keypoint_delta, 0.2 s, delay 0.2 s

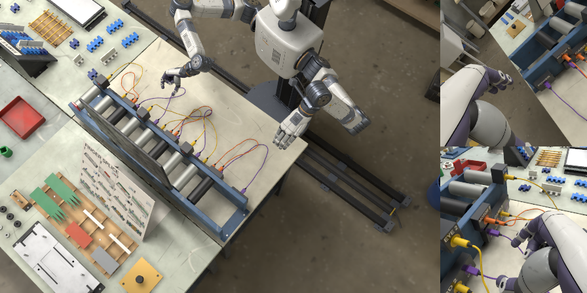R -292 1664 965, -37 79 -48, -79 0 61, 29, tips 15 16 124, 15 77 125, 6 43 74, -10 40 66, -22 39 59. L 206 1463 653, 0 100 0, 76 0 65, 96, tips 15 12 123, 21 -106 124, 4 -106 125, -13 -107 122, -28 -104 102. Base. Camera 1880, -3 93 38, 100 3 0

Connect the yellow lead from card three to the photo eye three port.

R575499439510501496500501498t500500500i500501500m500500500r500500500l500500500 L500500500 B500500500
